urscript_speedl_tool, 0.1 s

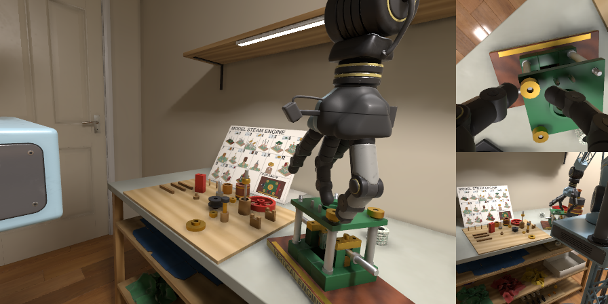R 180 121 345, 0 100 9, -5 -9 100, 30, tips 0 -28 175, 30 125 156, 0 25 178, -30 125 157. Camera 1096, 1 15 99, 100 -5 0

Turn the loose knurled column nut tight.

speedl(in_tool([0.004, 0.008, 0.003, -0.07, 0.22, -1.93]), a=5)
rq_move(204)
set_thumb([0.000, 0.000, 0.000])
set_index([0.000, 0.000, 0.000])
set_middle([0.000, 0.000, 0.000])
set_ring([0.000, 0.000, 0.000])
